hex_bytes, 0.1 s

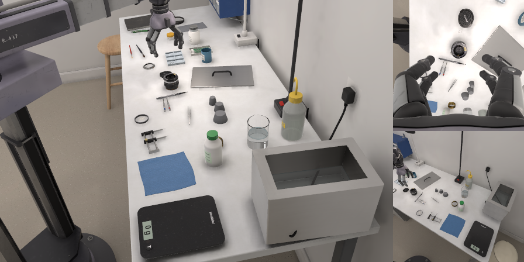R -169 677 1390, 0 100 0, 85 0 52, 90, tips 18 -53 147, 18 53 147, -18 53 147, -18 -53 147. Camera 854, -5 62 78, 100 7 0

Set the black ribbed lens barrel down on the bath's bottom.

80180088580080080049C800800800800800800800800800800800800
